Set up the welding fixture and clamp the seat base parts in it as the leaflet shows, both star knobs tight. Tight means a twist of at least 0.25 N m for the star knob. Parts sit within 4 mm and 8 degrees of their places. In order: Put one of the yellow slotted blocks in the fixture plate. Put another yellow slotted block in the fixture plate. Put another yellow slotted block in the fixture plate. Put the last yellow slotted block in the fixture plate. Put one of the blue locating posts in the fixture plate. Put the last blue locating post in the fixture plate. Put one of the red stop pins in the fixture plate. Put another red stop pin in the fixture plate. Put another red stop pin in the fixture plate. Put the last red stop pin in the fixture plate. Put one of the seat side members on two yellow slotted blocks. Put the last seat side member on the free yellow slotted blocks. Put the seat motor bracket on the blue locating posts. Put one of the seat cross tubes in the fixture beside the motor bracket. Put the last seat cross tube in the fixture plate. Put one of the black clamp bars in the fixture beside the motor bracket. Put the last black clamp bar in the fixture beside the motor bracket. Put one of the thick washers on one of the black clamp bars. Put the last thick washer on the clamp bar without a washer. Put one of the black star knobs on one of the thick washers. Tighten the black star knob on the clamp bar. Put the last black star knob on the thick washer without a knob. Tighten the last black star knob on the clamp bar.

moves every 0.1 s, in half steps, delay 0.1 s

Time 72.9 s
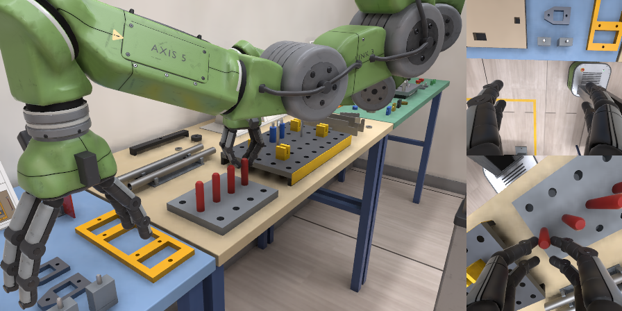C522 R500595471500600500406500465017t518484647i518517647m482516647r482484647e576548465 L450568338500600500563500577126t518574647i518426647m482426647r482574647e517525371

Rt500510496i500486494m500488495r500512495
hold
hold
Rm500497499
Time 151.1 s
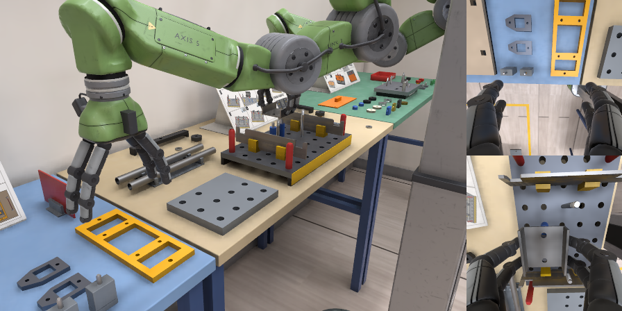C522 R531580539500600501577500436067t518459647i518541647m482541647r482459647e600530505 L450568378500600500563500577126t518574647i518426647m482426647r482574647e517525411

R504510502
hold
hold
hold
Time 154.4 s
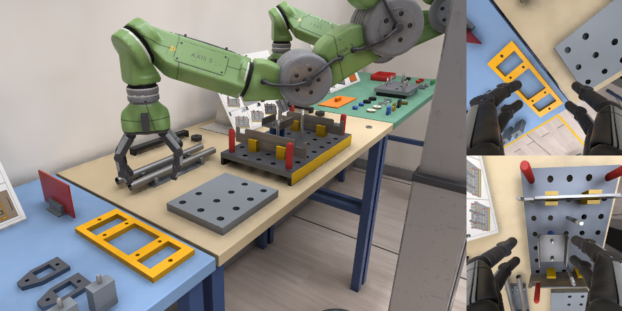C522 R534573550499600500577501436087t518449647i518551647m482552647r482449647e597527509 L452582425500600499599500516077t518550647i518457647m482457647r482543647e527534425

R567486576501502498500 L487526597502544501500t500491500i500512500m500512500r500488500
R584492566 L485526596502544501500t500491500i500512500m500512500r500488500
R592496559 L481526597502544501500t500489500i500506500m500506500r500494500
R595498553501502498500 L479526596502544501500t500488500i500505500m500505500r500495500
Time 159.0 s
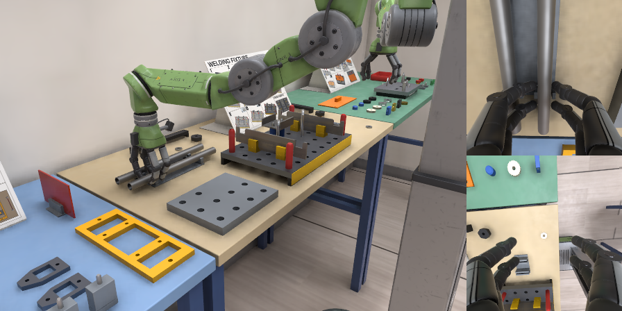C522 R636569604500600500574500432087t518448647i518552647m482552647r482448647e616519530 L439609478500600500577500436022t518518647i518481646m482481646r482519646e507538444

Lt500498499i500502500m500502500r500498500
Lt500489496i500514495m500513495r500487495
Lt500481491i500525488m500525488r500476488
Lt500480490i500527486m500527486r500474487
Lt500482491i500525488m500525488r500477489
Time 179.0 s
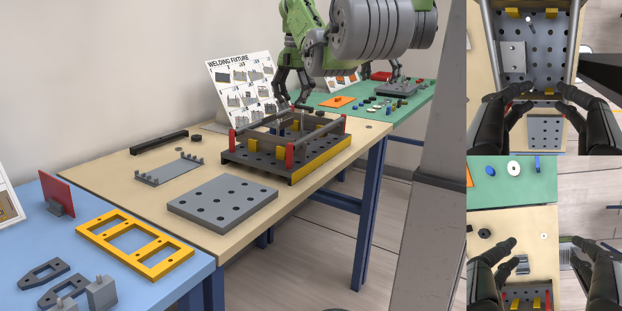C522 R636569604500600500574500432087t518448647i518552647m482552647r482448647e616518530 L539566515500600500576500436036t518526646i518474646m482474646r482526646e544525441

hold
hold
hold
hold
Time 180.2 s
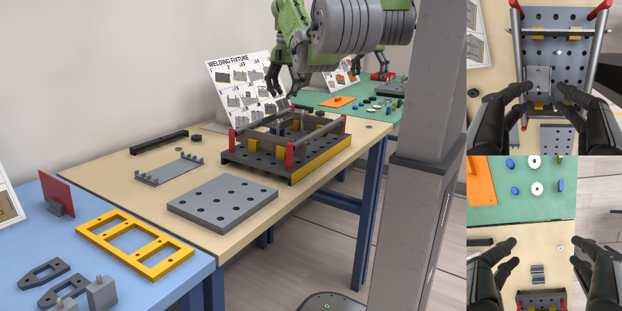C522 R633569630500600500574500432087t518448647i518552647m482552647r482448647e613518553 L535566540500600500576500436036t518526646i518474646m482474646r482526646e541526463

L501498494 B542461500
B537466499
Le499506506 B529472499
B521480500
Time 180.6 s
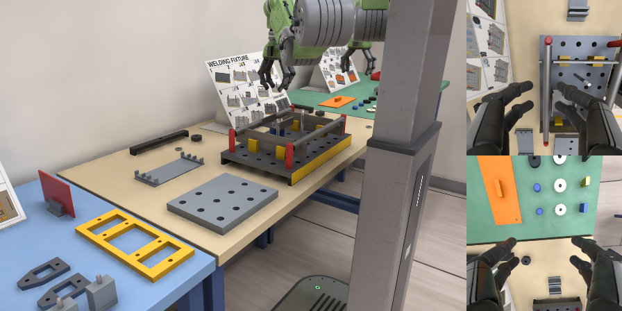C522 R630569652500600500574500432087t518448647i518552647m482552647r482448647e610518577 L532566563500600500576500435036t518526646i518474646m482474646r482526646e538526488

B511489501
hold
hold
hold
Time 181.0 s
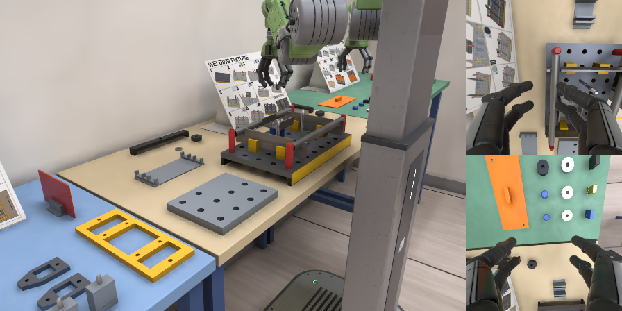C522 R629569660500600500574500432087t518448647i518552647m482552647r482448647e609518585 L532566570500600500576500435036t518526646i518474646m482474646r482526646e537527496

hold
hold
hold
hold
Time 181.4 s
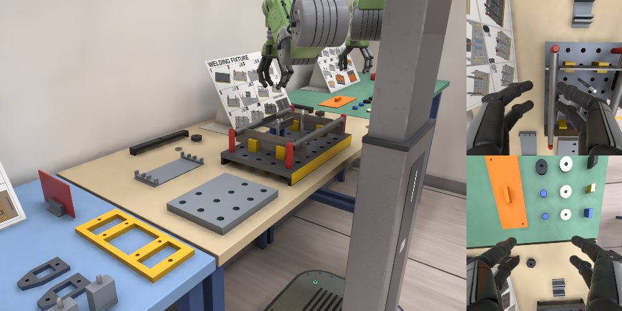C522 R629569659500600500574500432087t518448647i518552647m482552647r482448647e609518586 L532566570500600500576500436036t518526646i518474646m482474646r482526646e537527496

hold
hold
hold
R503496499500506500500 L477506496
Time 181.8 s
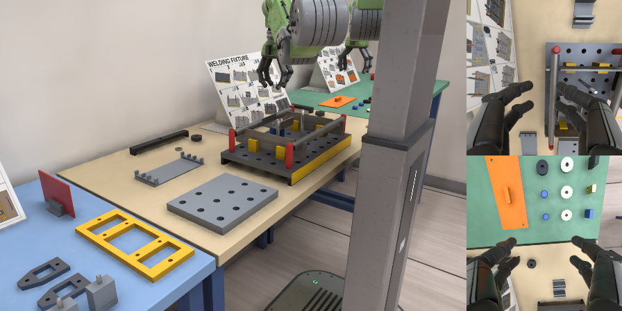C522 R629569659500600500574500432087t518448647i518552647m482552647r482448647e609518585 L532566570500600500576500435036t518526646i518474646m482474646r482526646e537527496

R505496504500510500500 L452514500
R503498503500508500500 L429522503
L411528504
L402530500
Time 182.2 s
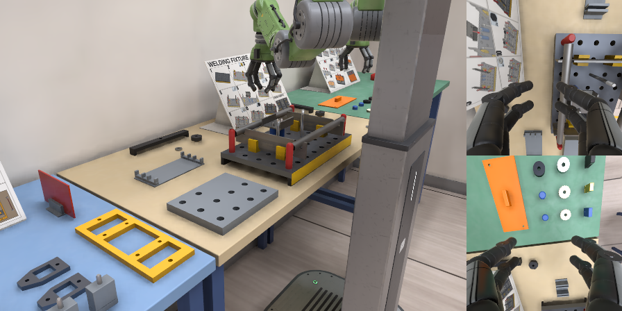C522 R630568660500600500570500429087t518448647i518552647m482552647r482448647e610518586 L520570571501600500576500435036t518526646i518474646m482474646r482526646e535529498

L397530495
L396530493
L398532492
L399532490
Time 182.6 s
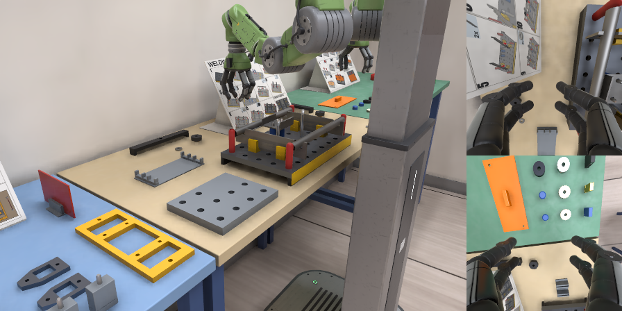C522 R630568660500600500570500429087t518448647i518552647m482552647r482448647e610518586 L497577570501600500576499436036t518526646i518474646m482474646r482526646e529533502

L398530487
L398530483
L400532479
L401532477501502503500
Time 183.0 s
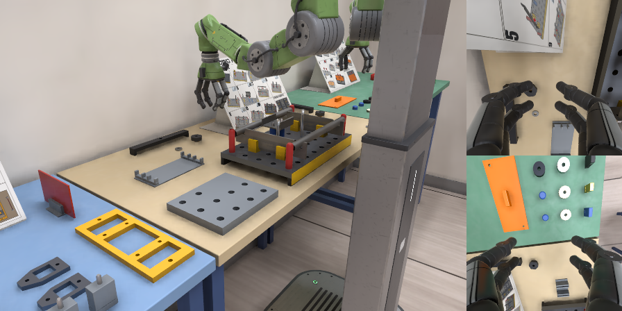C522 R630568660500600500570500429087t518448647i518552647m482552647r482448647e610518586 L475584567501600500576499436036t518526646i518474646m482474646r482526646e520536506

L400530473
L401530471
L402530469
L404530466
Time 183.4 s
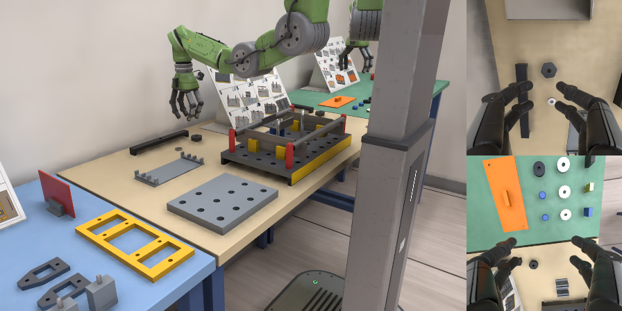C522 R630568660500600500570500429087t518448647i518552647m482552647r482448647e610518586 L453592562502600500576499435036t518526646i518474646m482474646r482526646e509537509

L404530464
L414530466
L430528471
L455528482
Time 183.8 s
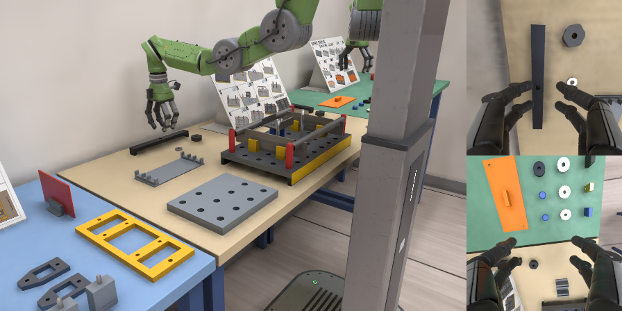C522 R630568660500600500570500429087t518448647i518552647m482552647r482448647e610518586 L433599555502600500576499435036t518526646i518474646m482474646r482526646e497534510

L478528490
L495520496
L501510498
hold
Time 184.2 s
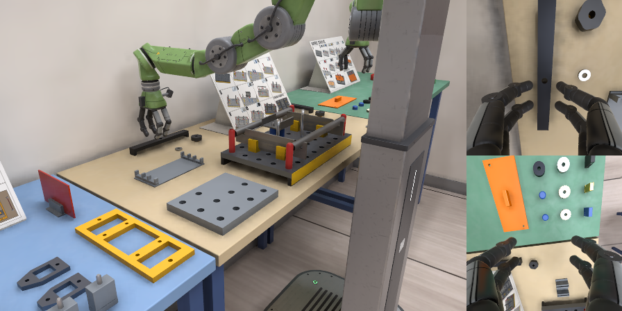C522 R630568660500600500570500429087t518448647i518552647m482552647r482448647e610518586 L428603553501600500576499435036t518526646i518474646m482474646r482526646e492533511

L501502498
hold
hold
hold
hold
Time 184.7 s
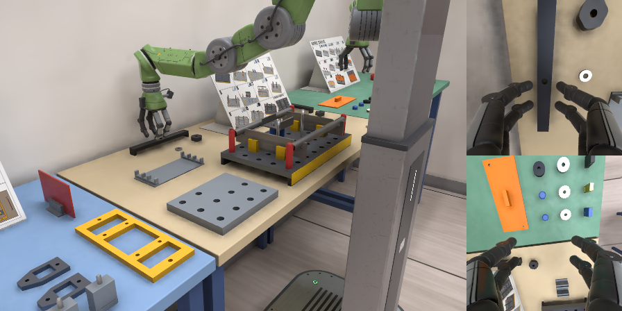C522 R630568660500600500570500429087t518448647i518552647m482552647r482448647e610518586 L428604553500600500576500435036t518526646i518474646m482474646r482526646e493534511

L503498499
hold
L503498499
hold
hold
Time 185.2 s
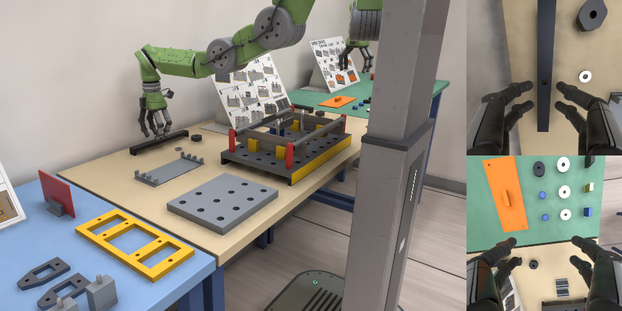C522 R630568660500600500570500429087t518448647i518552647m482552647r482448647e610518586 L429604553500600500576500435036t518526646i518474646m482474646r482526646e493534511

hold
L501512498
L503524499502502501500
L503526499
L501522498
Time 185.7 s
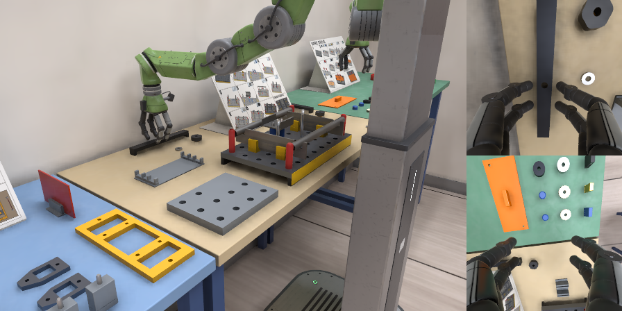C522 R630568660500600500570500429087t518448647i518552647m482552647r482448647e610518586 L429608553500600501575500434036t518526646i518474646m482474646r482526646e493534511

L501512498
hold
hold
hold
Lt500495500i500505500m500505500r500495500
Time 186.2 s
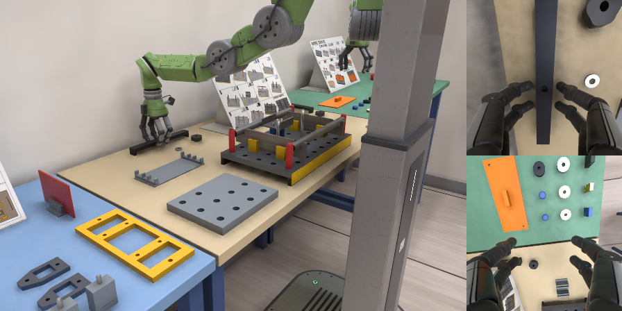C522 R630568660500600500570500429087t518448647i518552647m482552647r482448647e610518586 L429610554500600501575500434036t518526646i518474646m482474646r482526646e493535511

Lt500490500i500510500m500510500r500490500
Lt500495499i500509498m500509498r500492498
Lt500500501i500501500m500500501r500500501
Lt500496499i500505499m500505499r500495499
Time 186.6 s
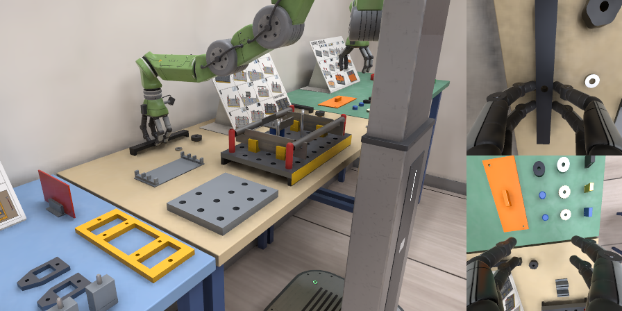C522 R630568660500600500570500429087t518448647i518552647m482552647r482448647e610518586 L429610554500600501575500434024t518520646i518480646m482481646r482520646e493535511

Lt500485495i500519493m500519493r500480493
Lt500475489i500533484m500533483r500466484
Lt500474487i500537480m500536480r500464480
Li500536480r500465481
Lt500476488
Li500535481r500466482
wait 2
L501480498
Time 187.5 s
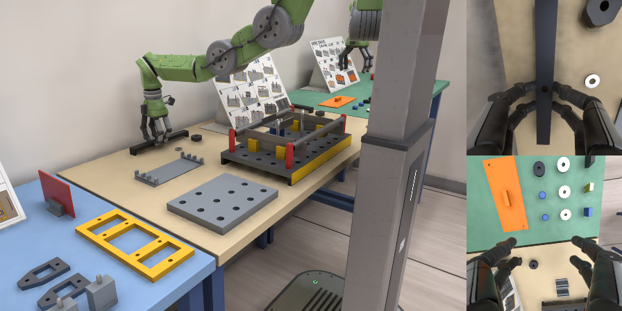C522 R630568660500600500570500429087t518448647i518552647m482552647r482448647e610518586 L429610554500600501575500434019t518518646i518482646m482482646r482518646e493535511

L505460498
L520440500500506500500m500534481r500467482
L539428500498514499500
L564434504500524500500e544514489
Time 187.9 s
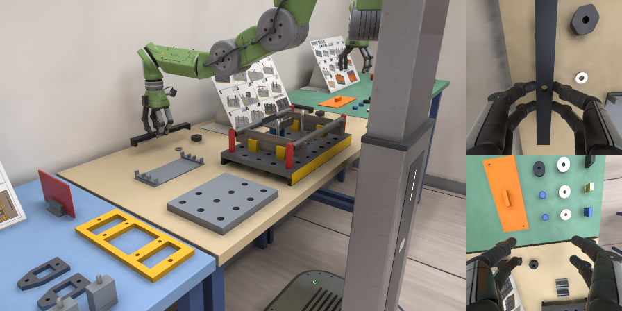C522 R630568660500600500570500429087t518448647i518552647m482552647r482448647e610518586 L431603554500600501574501433019t518518646i518482646m482482646r482518646e495535510

L587450506500532500500
L600464507498534499500
L601470510499536497500
L603474509499538497500
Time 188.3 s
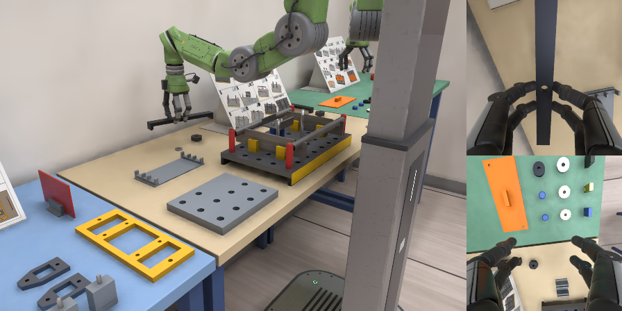C522 R630568660500600500570500429087t518448647i518552647m482552647r482448647e610518586 L451590556498600501555502417019t518518646i518482646m482482646r482518646e508539506

L602474506499538497500
L601474504499538497500
L603474500499538497500
L602474497499536497500
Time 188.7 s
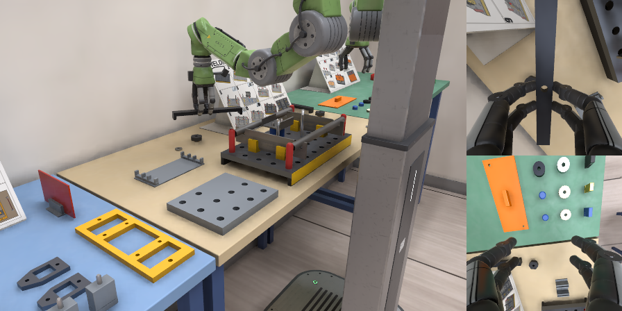C522 R630568660500600500570500429087t518448647i518552647m482552647r482448647e610518586 L473585558498600501529501404019t518518646i518482646m482482646r482518646e521540501

L601474495499536497500
L602474493499538497500
L603474491497538497500
L602474488497536497500
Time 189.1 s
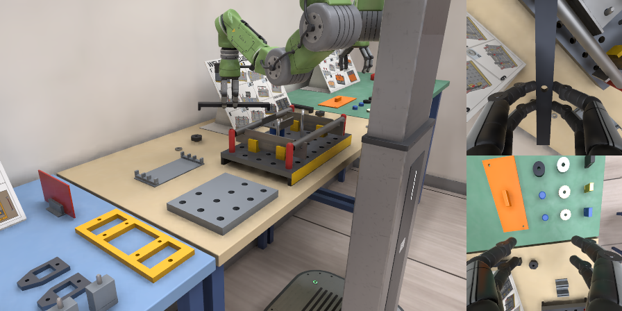C522 R630568660500600500570500429087t518448647i518552647m482552647r482448647e610518586 L495579557498600501501501400019t518518646i518482646m482482646r482518646e531539493

L601474484499536497500
L600474481499538497500
L601474480499538497500
L602474478499538497500
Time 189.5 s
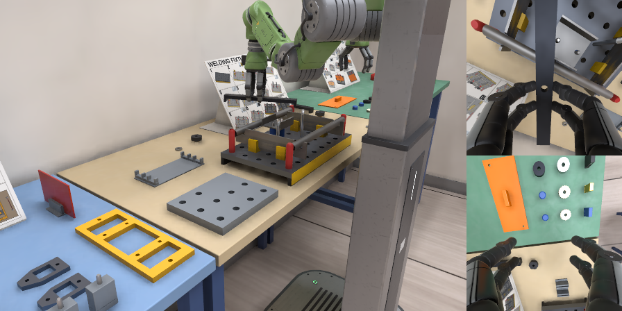C522 R630568660500600500570500429087t518448647i518552647m482552647r482448647e610518586 L517573555498600501474500404019t518518646i518482646m482482646r482518646e537535485

L601476475499538497500
L601478475499538497500
L597486475499536497500
L580514479497528497500
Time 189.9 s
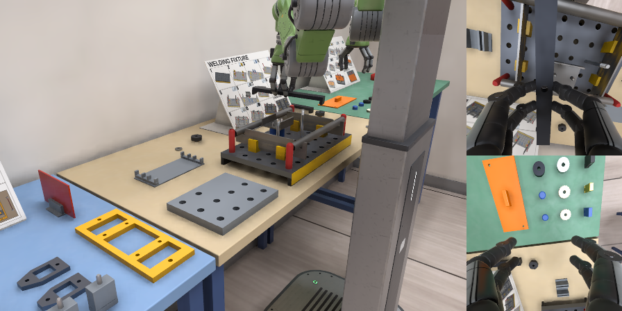C522 R630568660500600500570500429087t518448647i518552647m482552647r482448647e610518587 L539568550498600501447500415019t518518646i518482646m482482646r482518646e539531477

L558540484497520497500
L531546490499512497500
L511538494
L502524496
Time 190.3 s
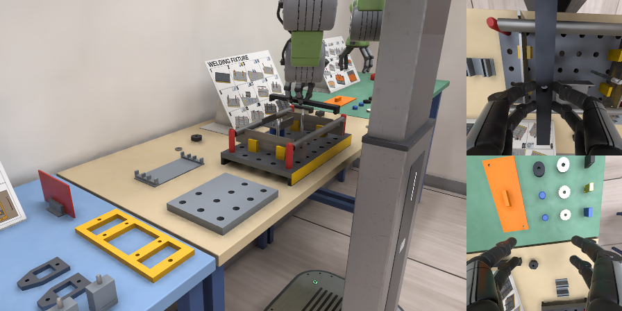C522 R630568660500600500570500429087t518448647i518552647m482552647r482448647e610518586 L550576548499600500437499422019t518518646i518482646m482482646r482518646e538534475

L499512497
hold
hold
hold
L502506496499502497500
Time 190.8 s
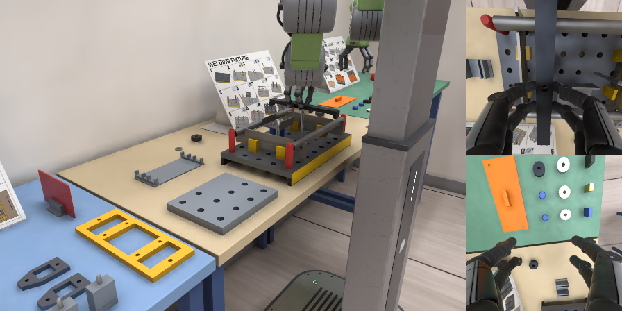C522 R630568660500600500570500429087t518448647i518552647m482552647r482448647e610518586 L550578548500600500437500422019t518518646i518482646m482482646r482518646e538536474

L502512496497504497500
L501516498
L501518498i500536480m500534482
L499518497
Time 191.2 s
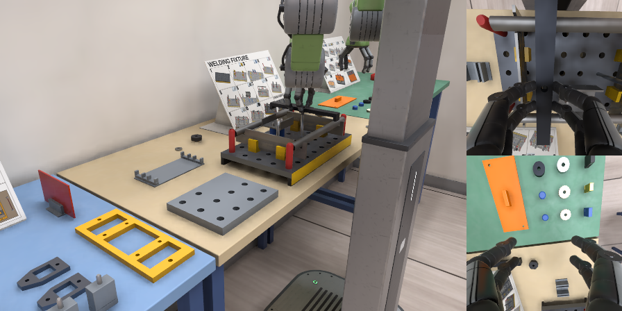C522 R630568660500600500570500429087t518448647i518552647m482552647r482448647e610518586 L550581548501600499436500424019t518518646i518482646m482482646r482518646e538537475

L499518497
L500518496
L502516496
L501508498
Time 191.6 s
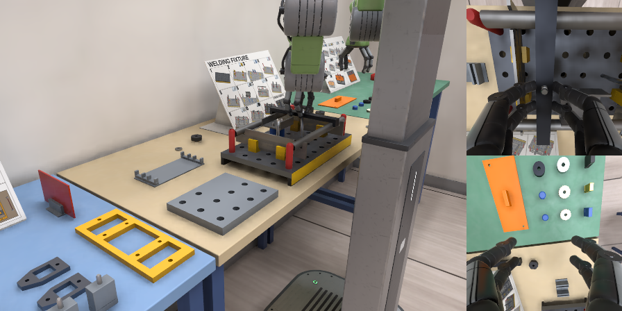C522 R630568660500600500570500429087t518448647i518552647m482552647r482448647e610518586 L550586548501600499436500424019t518518646i518482646m482482646r482518646e538540474

hold
L499498497
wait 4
L497500497
hold
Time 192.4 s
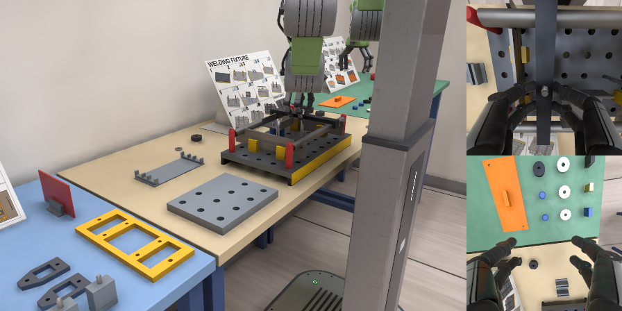C522 R630568660500600500570500429087t518448647i518552647m482552647r482448647e610518586 L550587548501600499436500424019t518518646i518482646m482482646r482518646e538540474

hold
hold
R480508504502514501500t500508500i500495500m500495500r500505500 Lt500488495i500520492m500518493r500482493
R459518514502530501500t500514500i500490500m500490500r500511500 Lt500499500i500501500m500501500r500499500
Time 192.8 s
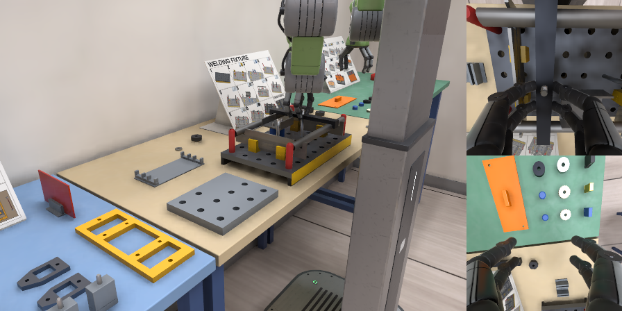C522 R630568660500600500570500429087t518448647i518552647m482552647r482448647e610518586 L550587548501600499436500424019t518518646i518482646m482482646r482518646e538540474

R437528524500544500500i500489500m500489500r500512500 Lt500501500i500499500m500499500r500501500
R421534530500554500500i500489500m500489500r500512500 L499496497t500501500i500499500m500499500r500501500
R413538533500556500500i500488500m500488500r500512500 L499480497t500502500i500499500m500499500r500501500
R410540534502554501500t500505500i500488500m500488500r500512500 L494464499t500502500i500498500m500498500r500502500
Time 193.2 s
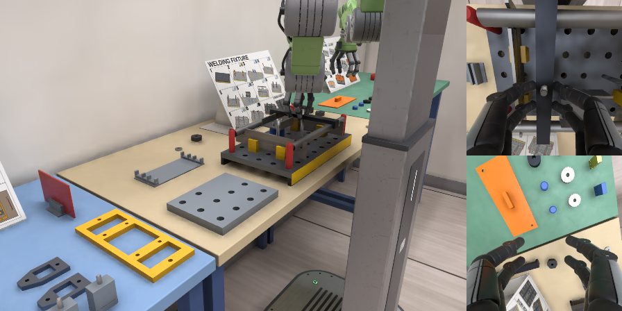C522 R617574665500600500544500410063t518462647i518541647m482541647r482460647e606524590 L550586548501600499436500424024t518520646i518480646m482480646r482520646e538540474

R410540534502548501500t500511500i500488500m500488500r500511500 L467466509t500505500i500495500m500495500r500505500
R409538536502544501500t500511500i500494500m500494500r500505500 L436478520
R409538536502542501500t500505500i500495500m500495500r500504500 L414486516m500496500
R410538534502544501500t500502499i500496499m500496499r500504499 L401490506i500498500r500502500
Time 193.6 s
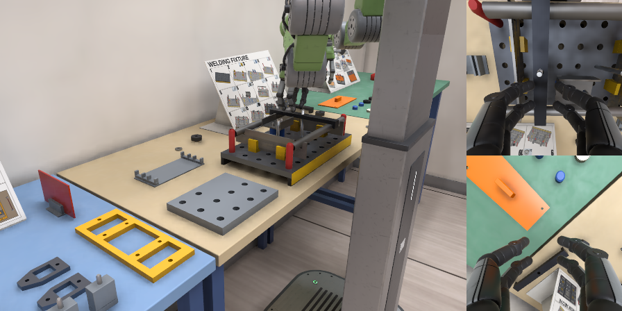C522 R597584673500600499508499400041t518471647i518528647m482528647r482472647e600529597 L542580550501600499436500424032t518524646i518476646m482476646r482524646e539537476

R408538529504548502500t500506498i500489497m500489497r500511497 L397494495501500503500t500501500
R406538524504552502500t500502500i500499500m500499500r500501500e482508512 L395498490e500500509
R406538515502554501500i500502501m500502501r500498501e481500509 L396498487503500503500e498498514
R406538509502552501500t500498501e478498510 L396498487e493496521
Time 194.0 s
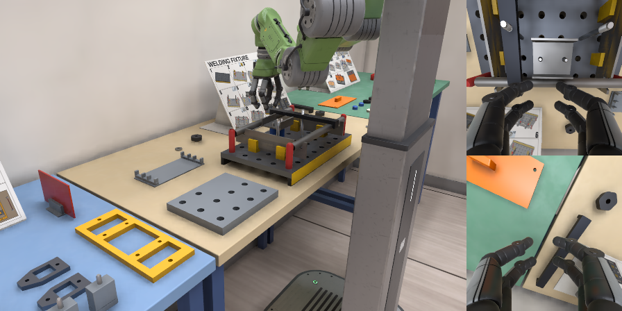C522 R577593680500600500472500404029t518476646i518521645m482521645r482479645e592531604 L520579550502600499435500424036t518526646i518474646m482474646r482526646e539537479

R415534504502548501500 L396498488
R427530502502542501500 L396496488
R445522500502532501500r500499500 L397498485502500505500
R466514498501522503500 L397498480
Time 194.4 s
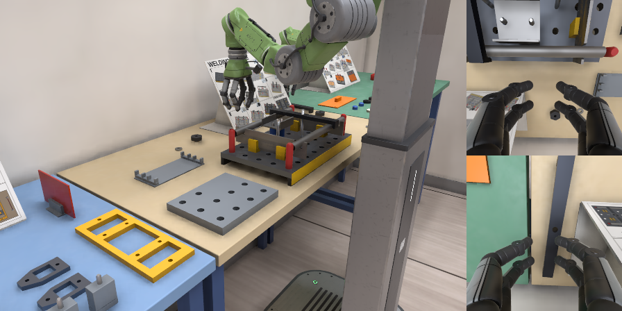C522 R558601682501600500439500420035t518474646i518525647m482525647r482475647e583531609 L497578548501600500436501424036t518526646i518474646m482474646r482526646e536537485

R482510496 L400496468
R495506496 L405494458501500503500
R502502496500500500500 L413494446
L418492433
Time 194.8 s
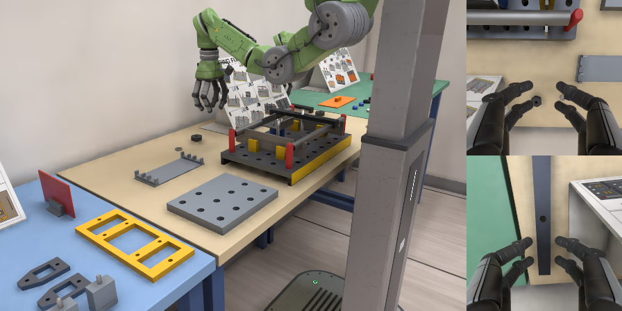C522 R553604682500600500432500427035t518474646i518525647m482525647r482474647e581531610 L475578542500600501435501424036t518526646i518474646m482474646r482526646e529537490

L430494422e482494492
L440494414
L453492404e496492480
Re499496502 L466492399e503492479
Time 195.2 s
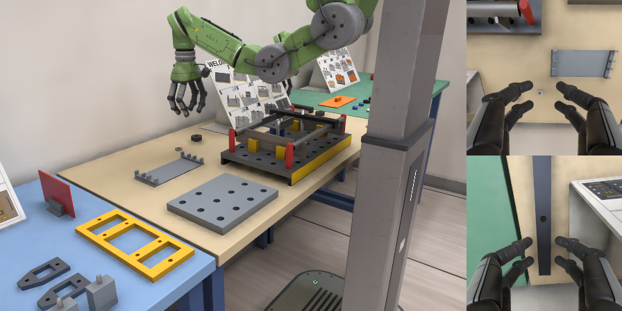C522 R553604682500600500432500427035t518474646i518525647m482525647r482474647e581530610 L459576526500600502435501424036t518526646i518474646m482474646r482526646e524536489

L476490397
Re499528497 L481492395e506490481
L486492395e506486481
L488492394e501490483
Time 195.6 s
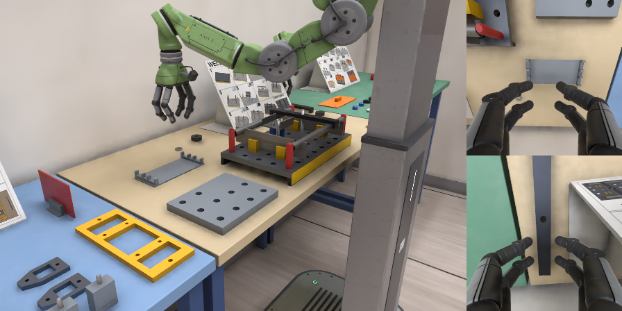C522 R553604682500600500432500427035t518474646i518525647m482525647r482474647e581532610 L453575504499600502435501424036t518526646i518474646m482474646r482526646e525534484

L486490395
L486492395
L486492395e483492484
Re500504500 L486492395e480488482
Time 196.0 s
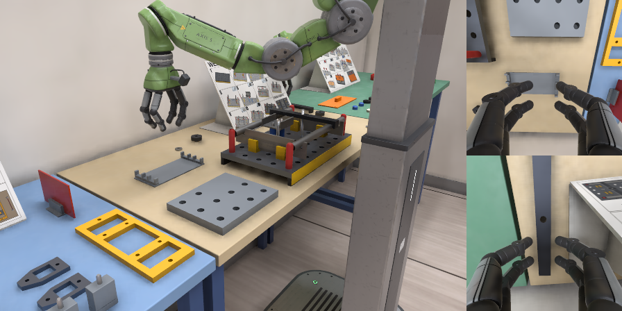C522 R553604682500600500432500427035t518474646i518525647m482525647r482474647e581533610 L450573481499600502435501424036t518526646i518474646m482474646r482526646e524533480

L487492396
L488492394496500500500
L486490395
L487492398
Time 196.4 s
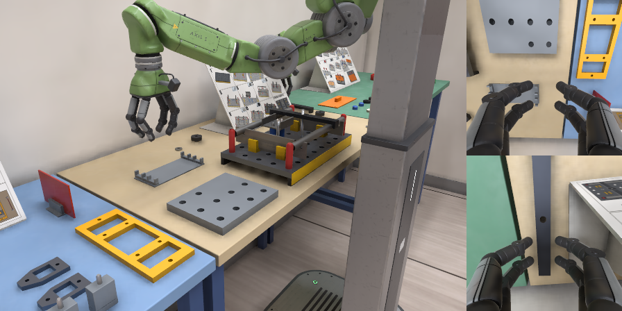C522 R553604682500600500432500427035t518474646i518525647m482525647r482474647e581533610 L447571458500600502435501424036t518526646i518474646m482474646r482526646e519531475

L488492409
L490492423
L493494442
L496494461
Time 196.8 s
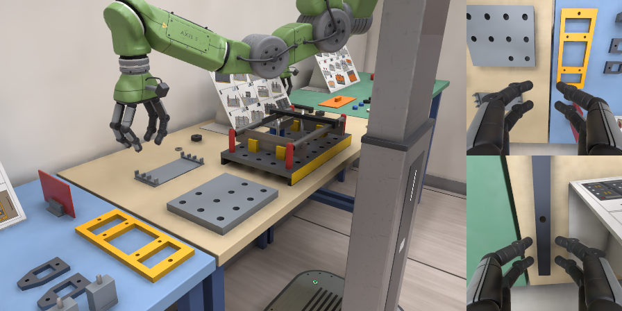C522 R553604681500600500432500427035t518474646i518525647m482525647r482474647e581533610 L445570438500600501435501424036t518526646i518474646m482474646r482526646e512529468

L497496481
hold
L503500499498500499500
hold
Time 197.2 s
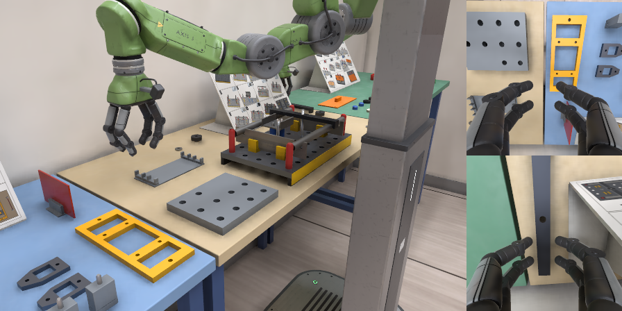C522 R553604681500600500432500427035t518474646i518525647m482525647r482474647e581533610 L444569433500600501435500424036t518526646i518474646m482474646r482526646e510529466

R503502499
R503512499
R503522499
R503526499 L502498501
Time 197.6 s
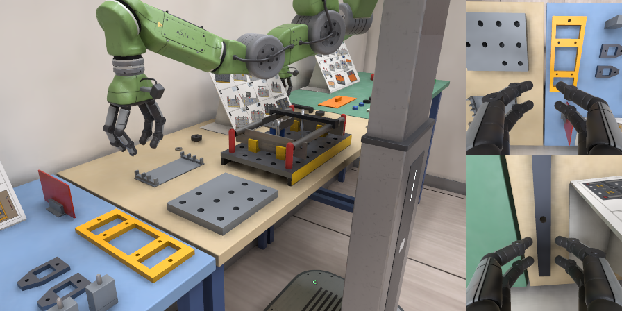C522 R553605682500600500432500427035t518474646i518525647m482525647r482474647e581533610 L444569433500600500435500424036t518526646i518474646m482474646r482526646e510529466

R503524499
R503514499
R503504499
hold
